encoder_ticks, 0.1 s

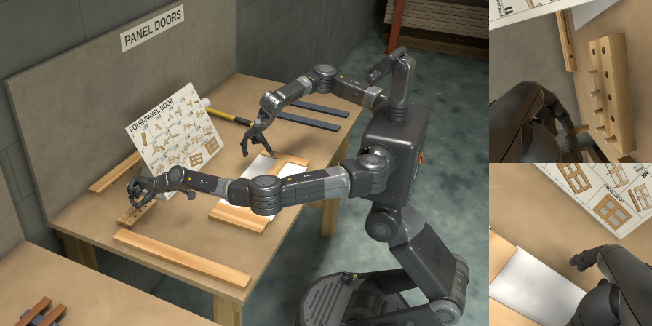R joints 100 14 -92 89 77 -85 76, 488 23 85, -30 0 -95, 95 0 -30, 96, tips 15 -12 123, 24 106 124, 6 106 125, -10 40 66, -21 39 59. L joints 91 45 -100 53 50 -26 -16, 742 492 77, 46 68 -57, -83 56 0, 0, tips 17 -36 106, 19 -54 108, 6 -44 65, -10 -41 58, -22 -41 52. Torso joints 269. Base. Camera -138 1437 1100, 36 -74 -57, -90 -44 1
3185,2203,1000,3059,2929,1084,2911,96,15,-12,123,24,106,124,6,106,125,-10,40,66,-21,39,59,3085,2565,913,2652,2622,1753,1871,0,17,-36,106,19,-54,108,6,-44,65,-10,-41,58,-22,-41,52,269,0,0,2048

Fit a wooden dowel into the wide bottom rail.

3186,2203,1001,3061,2929,1084,2912,96,15,-12,123,24,106,124,6,106,125,-10,40,66,-21,39,59,3083,2599,927,2732,2551,1717,1937,0,18,-39,105,19,-50,107,6,-44,65,-10,-41,58,-21,-40,52,269,0,0,2048
